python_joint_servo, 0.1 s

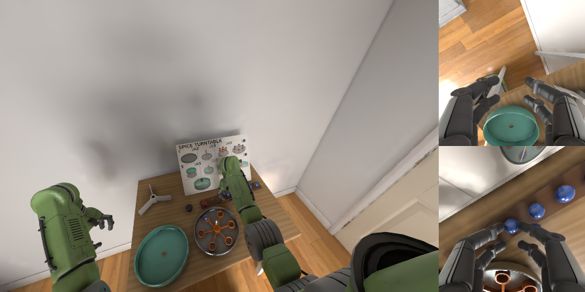R joints -4 8 50 43 136 125 -107, 573 -161 25, 1 0 -100, -39 -92 0, 23, tips 18 -19 146, 18 19 147, -18 18 146, -18 -18 146. L joints 28 -15 82 46 119 149 -109, 450 396 119, 0 0 -100, 94 -34 0, 42, tips 19 29 146, 18 -29 146, -18 -29 146, -18 29 146. Torso joints 744. Base. Camera 118 -17 754, 77 -16 -61, -20 -98 0
right.servo_j([-0.073, 0.135, 0.879, 0.746, 2.376, 2.183, -1.866])
right.gripper.move(0.023)
right.move_thumb(0.018, -0.019, 0.146)
right.move_index(0.018, 0.019, 0.147)
right.move_middle(-0.018, 0.018, 0.146)
right.move_ring(-0.018, -0.018, 0.146)
left.servo_j([0.496, -0.270, 1.440, 0.801, 2.080, 2.600, -1.904])
left.gripper.move(0.042)
left.move_thumb(0.019, 0.029, 0.146)
left.move_index(0.018, -0.029, 0.146)
left.move_middle(-0.018, -0.029, 0.146)
left.move_ring(-0.018, 0.029, 0.146)
torso.move(0.744)
base.move(0.000, 0.000, 0.000)

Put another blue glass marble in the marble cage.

right.servo_j([-0.072, 0.134, 0.881, 0.747, 2.375, 2.185, -1.867])
right.gripper.move(0.006)
right.move_thumb(0.018, -0.014, 0.144)
right.move_index(0.018, 0.010, 0.143)
right.move_middle(-0.018, 0.011, 0.144)
right.move_ring(-0.018, -0.010, 0.143)
left.gripper.move(0.043)
left.move_index(0.018, -0.030, 0.147)
left.move_ring(-0.018, 0.030, 0.146)
